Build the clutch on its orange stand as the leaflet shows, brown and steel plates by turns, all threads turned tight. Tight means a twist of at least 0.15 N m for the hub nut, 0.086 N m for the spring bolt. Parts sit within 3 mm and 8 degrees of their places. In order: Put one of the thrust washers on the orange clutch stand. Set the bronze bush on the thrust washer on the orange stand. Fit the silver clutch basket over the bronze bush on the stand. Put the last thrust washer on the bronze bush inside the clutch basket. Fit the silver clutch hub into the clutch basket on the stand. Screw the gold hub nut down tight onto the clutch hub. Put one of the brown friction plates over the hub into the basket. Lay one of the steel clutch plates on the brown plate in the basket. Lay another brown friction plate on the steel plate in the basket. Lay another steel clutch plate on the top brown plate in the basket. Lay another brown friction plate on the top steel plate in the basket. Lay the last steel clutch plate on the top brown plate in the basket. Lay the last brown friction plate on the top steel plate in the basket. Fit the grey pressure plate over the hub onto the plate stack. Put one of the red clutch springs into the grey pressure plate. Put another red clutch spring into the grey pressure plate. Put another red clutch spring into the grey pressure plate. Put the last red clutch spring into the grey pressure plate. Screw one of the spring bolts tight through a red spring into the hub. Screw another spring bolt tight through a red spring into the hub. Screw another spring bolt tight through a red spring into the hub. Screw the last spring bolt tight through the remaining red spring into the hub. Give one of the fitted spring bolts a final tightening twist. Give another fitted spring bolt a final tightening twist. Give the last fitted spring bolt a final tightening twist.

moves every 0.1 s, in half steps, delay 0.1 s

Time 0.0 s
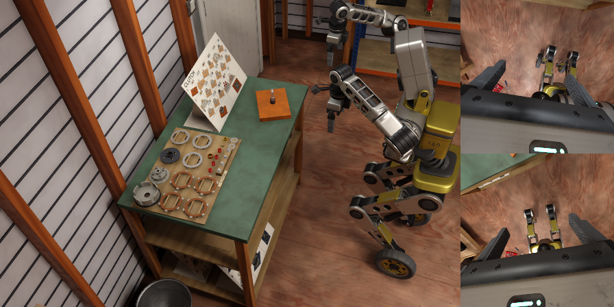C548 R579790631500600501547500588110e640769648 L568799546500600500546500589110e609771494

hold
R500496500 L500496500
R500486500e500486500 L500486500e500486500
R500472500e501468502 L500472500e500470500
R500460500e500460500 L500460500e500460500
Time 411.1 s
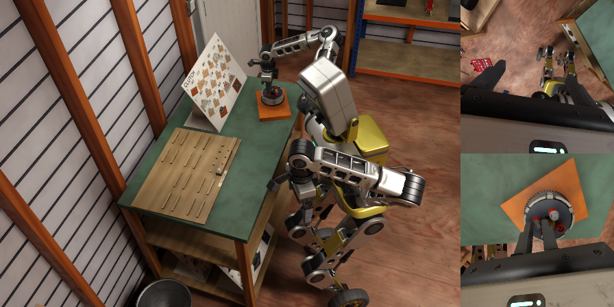C548 R509850654500600500501500600018e574770634 L522766433500600500476500597110e588738421

R500500500500386500500
R500498500500386500500
R500500500500386500500
R500502500498386501500
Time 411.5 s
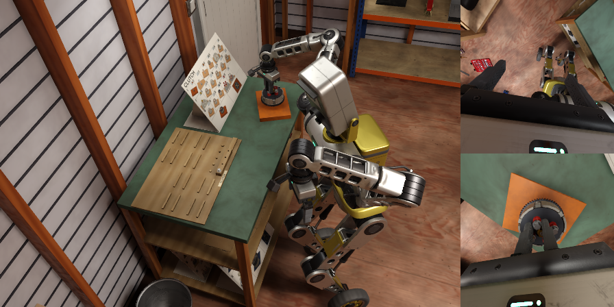C548 R509850654500600500424500565018e576774635 L522766433500600500476500597110e588738421

R500500500498386501500
R500500500500384500500
R499500498500384500500
R500500500500386500500
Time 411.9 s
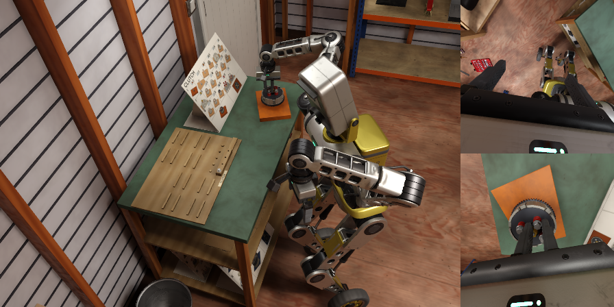C548 R509850654500600500401500483018e577778636 L522766433500600500476500597110e588738421

R500500500501412502500
R500500500500458500500
hold
hold
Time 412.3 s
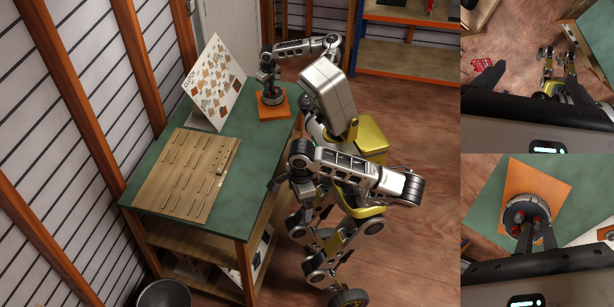C548 R509850654500600500422500437018e577779636 L522766433500600500476500597110e588738421

hold
R500500500500500500489
hold
hold
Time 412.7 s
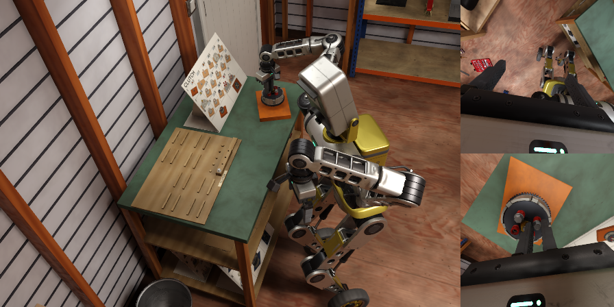C548 R509850654500600500422500437011e577779636 L522766433500600500476500597110e588738421

hold
R500500500500526500496
R500500500500572500500
R500500500500604500500
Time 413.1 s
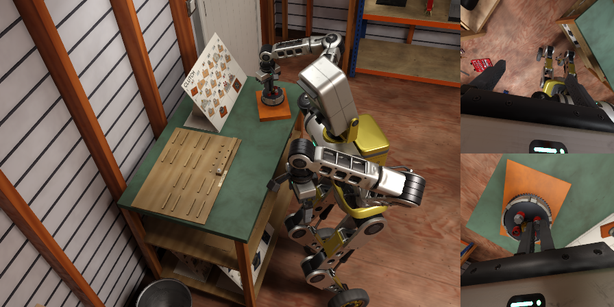C548 R509850654500600500409500458011e577778636 L522766433500600500476500597110e588738421

R500500500500614500500e496486498
R500500500500614500500
R500500500502614499500
R500500500502614499500
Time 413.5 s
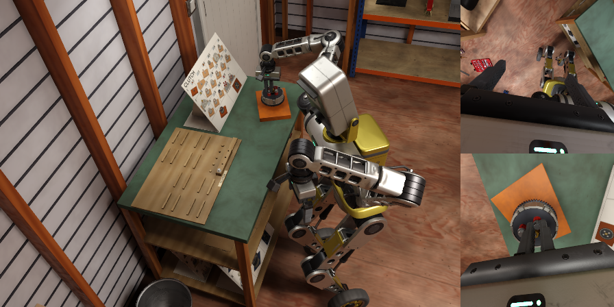C548 R509850654500600500409500542011e576774635 L522766433500600500476500597110e588738421

R500500500500614500500e495486496
R500500500500614500500
R500500500500614500500
R500500500500616500500
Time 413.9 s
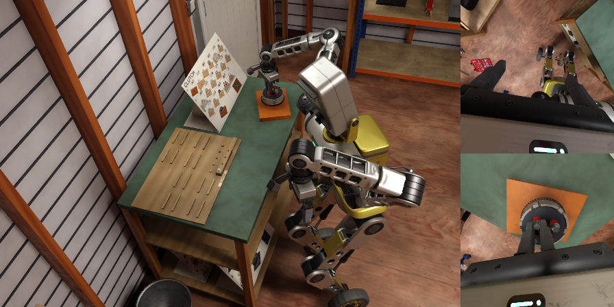C548 R509850654500600500474500597011e575770634 L522766433500600500476500597110e588738421

R500500500502616499500
R500500500501614497500
R500500500500614500500
R500500500500614500500
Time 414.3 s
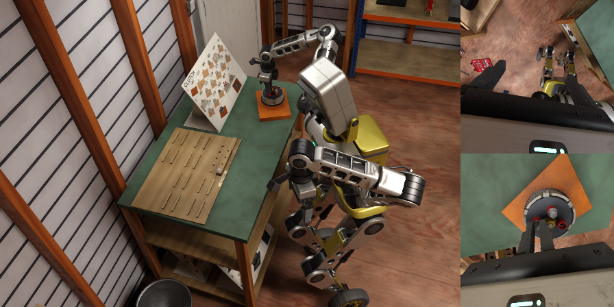C548 R510850654500600500557500582011e571765633 L522766433500600500476500597110e588738421

R500500500500614500500
R500500500500614500500
R500500500500614500500
R500500500500614500500
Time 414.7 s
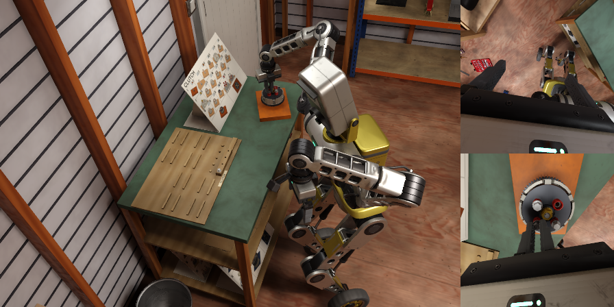C548 R510850654500600500600500509011e567759630 L522766433500600500476500597110e588738421

R500500500500614500500
R500500500500614500500
R498498501502614499500
R498498501501614497500
